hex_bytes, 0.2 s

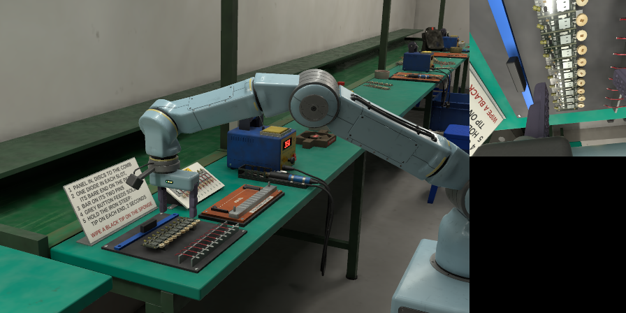R -150 479 1235, 1 100 1, 91 0 -40, 64. Base. Camera 546, 0 28 96, 100 -1 0

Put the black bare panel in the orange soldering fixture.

7AF7C884881180B86E1C8800800800
